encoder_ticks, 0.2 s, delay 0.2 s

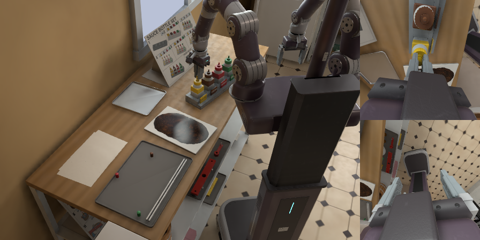R joints -18 7 23 121 0 29 18, 336 -100 262, 0 0 -100, 0 -100 0, 94. L joints 19 29 32 95 -1 25 -72, 415 313 158, -1 0 -100, -81 -59 1, 12. Torso joints 885. Base. Camera -969 575 1165, 73 -9 -68, -12 -99 0
1845,2122,2314,3429,2047,2376,2252,94,2265,2377,2409,3129,2040,2330,1227,12,885,0,0,2048

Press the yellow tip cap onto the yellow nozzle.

1845,2123,2314,3429,2047,2375,2252,94,2264,2378,2411,3128,2039,2327,1229,0,885,0,0,2048
